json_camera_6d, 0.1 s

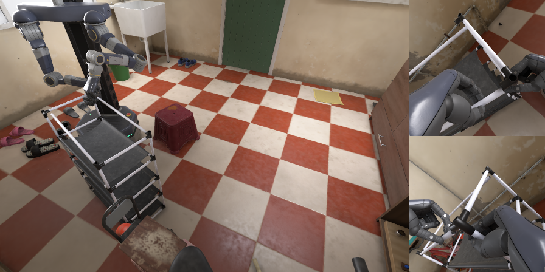R -690 -220 1277, 77 45 -46, -64 51 -57, 0, tips 15 46 122, 24 49 125, 5 43 120, -10 43 56, -22 41 51. L -638 -231 1213, 13 58 80, 63 -67 38, 7, tips 15 -36 124, 23 -57 124, 7 -57 125, -10 -41 57, -21 -41 51. Base. Camera 1392, 1 -74 -67
{"right": {"position": [-0.690, -0.220, 1.277], "rotation": [0.025, -0.730, -0.683, -0.642, 0.512, -0.570], "gripper": 0.000, "thumb": [0.015, 0.046, 0.122], "index": [0.024, 0.049, 0.125], "middle": [0.005, 0.043, 0.120], "ring": [-0.010, 0.043, 0.056], "little": [-0.022, 0.041, 0.051]}, "left": {"position": [-0.638, -0.231, 1.213], "rotation": [-0.762, -0.460, 0.456, 0.634, -0.672, 0.382], "gripper": 0.007, "thumb": [0.015, -0.036, 0.124], "index": [0.023, -0.057, 0.124], "middle": [0.007, -0.057, 0.125], "ring": [-0.010, -0.041, 0.057], "little": [-0.021, -0.041, 0.051]}, "base": [0.000, 0.000, 0.000]}

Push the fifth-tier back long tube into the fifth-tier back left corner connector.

{"right": {"position": [-0.691, -0.220, 1.277], "rotation": [0.027, -0.732, -0.681, -0.643, 0.509, -0.572], "gripper": 0.000, "thumb": [0.020, 0.070, 0.110], "index": [0.016, 0.024, 0.111], "middle": [0.005, 0.037, 0.115], "ring": [-0.010, 0.043, 0.056], "little": [-0.021, 0.041, 0.051]}, "left": {"position": [-0.639, -0.230, 1.211], "rotation": [-0.762, -0.457, 0.459, 0.633, -0.674, 0.381], "gripper": 0.000, "thumb": [0.018, -0.060, 0.113], "index": [0.022, -0.047, 0.121], "middle": [0.005, -0.045, 0.119], "ring": [-0.010, -0.043, 0.056], "little": [-0.021, -0.042, 0.051]}, "base": [0.000, 0.000, 0.000]}
